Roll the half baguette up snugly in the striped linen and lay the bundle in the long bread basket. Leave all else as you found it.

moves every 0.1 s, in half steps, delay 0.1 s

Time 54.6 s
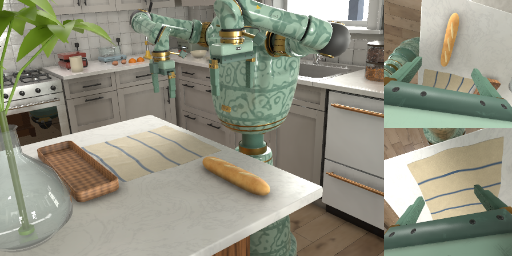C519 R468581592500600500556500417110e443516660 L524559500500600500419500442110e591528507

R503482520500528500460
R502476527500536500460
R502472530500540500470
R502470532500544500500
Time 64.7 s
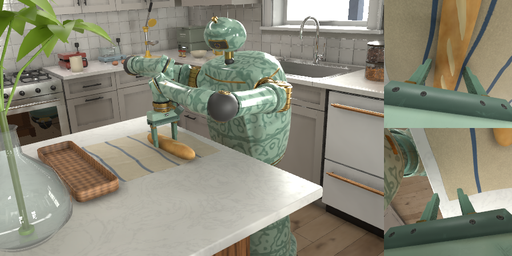C519 R468614625500600500418500443040e426566684 L467622569500600500418500443077e517574518

L503500497500498500500
L517500480500494500500
L530498465500490500500
L523498475500492500500
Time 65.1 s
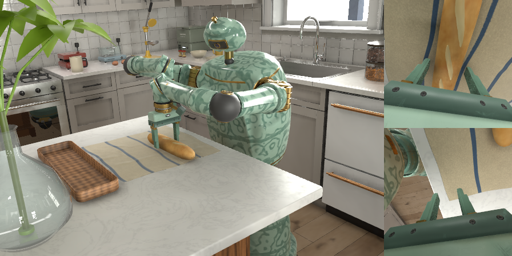C519 R468614625500600500418500443040e426566684 L468622568500600500419500441076e519574517

L508500491
L500500500
hold
L503500500
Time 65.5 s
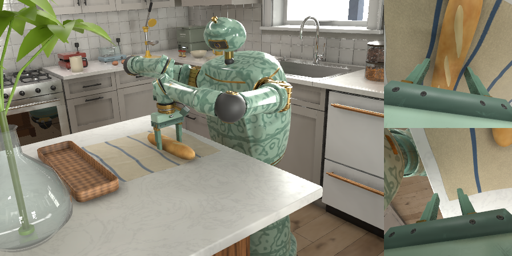C519 R468614625500600500418500443040e426566684 L471622564500600500421500438076e523574514

L504510498500504500500
L507520498500506500500
L506514497
L504504498500502500500
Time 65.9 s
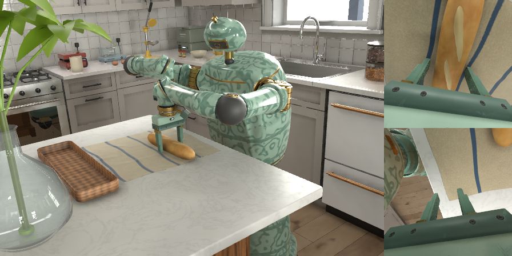C519 R468614625500600500418500443040e426566684 L472625564500600500420500441076e523576514

hold
L501498501500500500476
hold
hold
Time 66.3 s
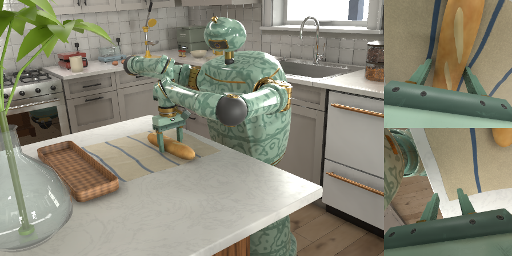C519 R468614625500600500418500443040e426566684 L472625564500600500419500441056e523576513

hold
hold
L500500500500500500496
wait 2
L497482506
L490466513500502500500e488482513
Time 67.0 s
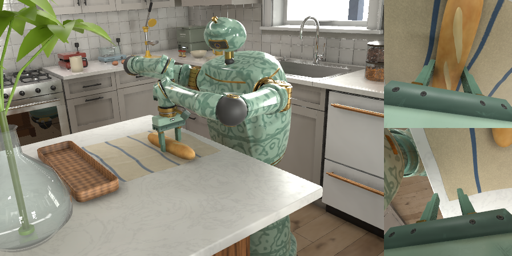C519 R468614625500600500418500443040e426566684 L472625564500600500419500441055e523576513

L477466533
L463474550500502500500
L462490552
L471502539
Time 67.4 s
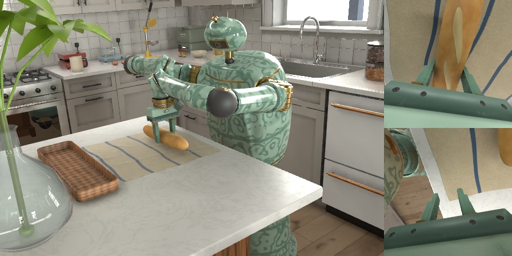C519 R468614625500600500418500443040e426566684 L466618572501600500418501442055e517572519

L485502522500502503500
L496500507
hold
hold
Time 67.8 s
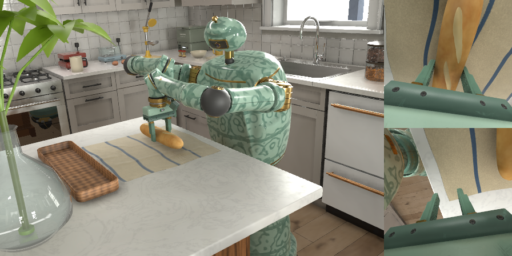C519 R468614625500600500418500443040e426566684 L463619576500600500418500443055e512572524

L497510497
L496522496
L497524497
L499518499500502500523
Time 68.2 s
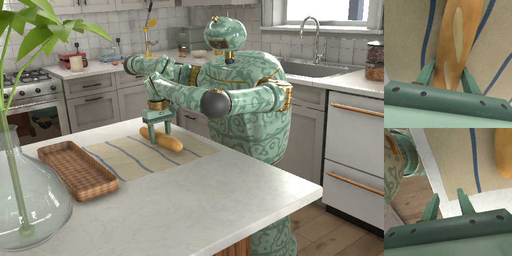C519 R468614625500600500418500443040e426566684 L462623575500600500418500443055e512574524

L501510501
L501502501
hold
hold
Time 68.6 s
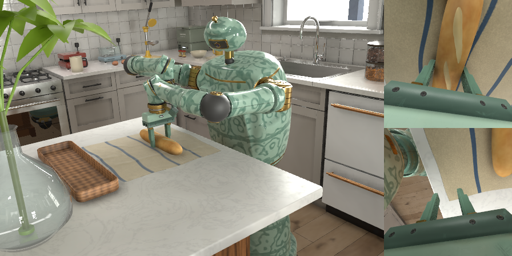C519 R468614625500600500418500443040e426566684 L462625575500600500417500444055e512576524

hold
hold
hold
L518466487
L540436475
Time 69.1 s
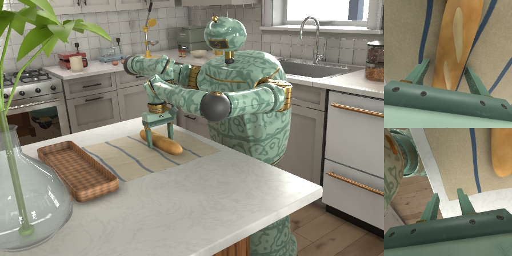C519 R468614625500600500418500443040e426566684 L462624575500600500417500444078e512576524

L567432470e551454461
L588446471500500500462e563464455
L603470476
R500502500 L609494485
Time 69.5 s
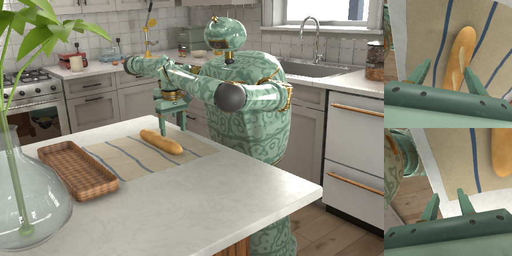C519 R468614625500600500418500443040e426566684 L478611569499600500417499444058e523567516

R500520503 L609520496
R500538506 L603540505
R500542506501502501500 L582556512
R499538504 L560560516
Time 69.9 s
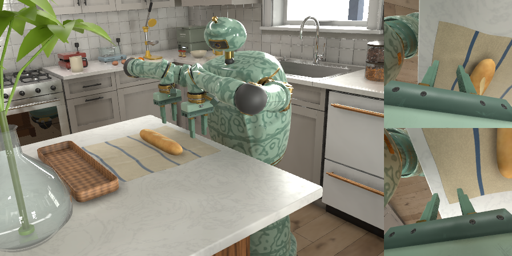C519 R468620626500600500418500443040e426569684 L500617568498600500417499444040e536566507

R500532503 L531548511
R500528503 L513536504e497536494
R501522501 L504524501e496526499
R501516501 L501516501
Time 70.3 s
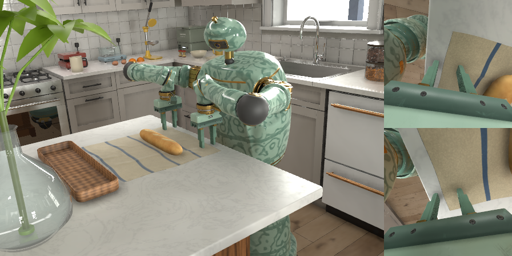C519 R468626626499600500418500443040e425573684 L506626570499600500417499444040e537574505

R500518500
hold
hold
R500510500 L501510501
R500506500501500496460 L501506501504500496460
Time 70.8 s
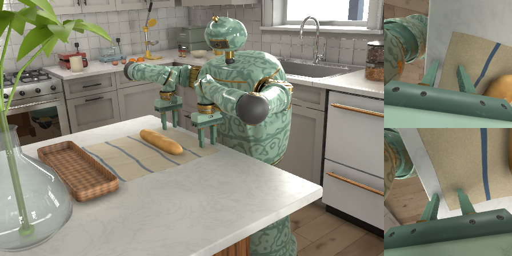C519 R468626626498600499417498444040e425573684 L506626570498600499417498444041e537574505

R500504500 L501504501
hold
hold
hold
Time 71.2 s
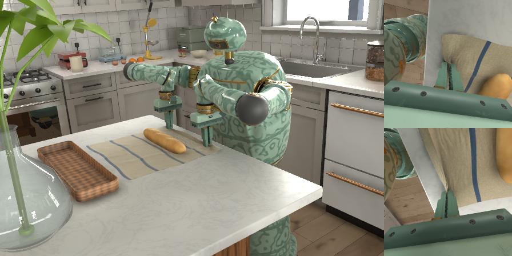C519 R468626626499600499417499444002e425573685 L506626570499600500417499444007e537574505

hold
hold
hold
R493474496 L493474493
R481444491 L480444483
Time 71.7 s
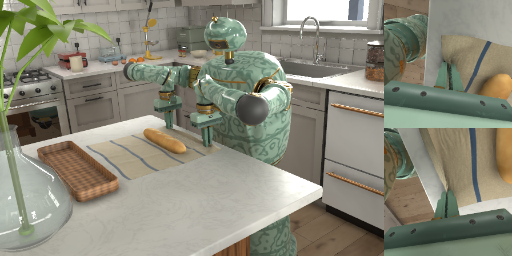C519 R467625626500600500417500443002e425573685 L506626570500600501417500444006e537574505

R467430480 L465430475
R455434471 L455434468
R443446465 L444446460
R435460458 L435462455
